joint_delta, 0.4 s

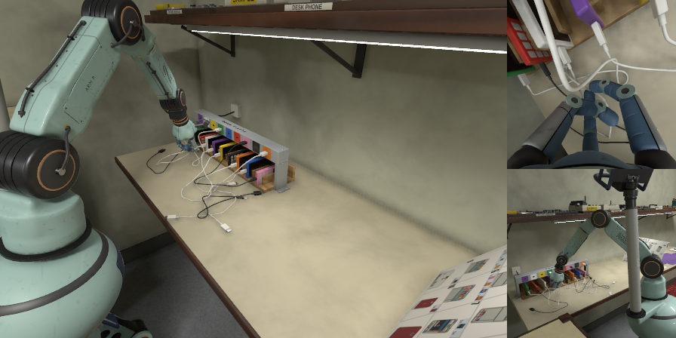R joints -36 37 98 165 -17 16, 485 365 54, 31 22 -92, -78 -50 -38, 13, tips 0 29 103, 7 0 143, -7 0 143. Torso joints 287. Base. Camera 7 -655 536, 55 70 -46, 79 -62 1

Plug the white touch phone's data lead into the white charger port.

R496483508490494511487t500501500i491499495m509499495 B500500500
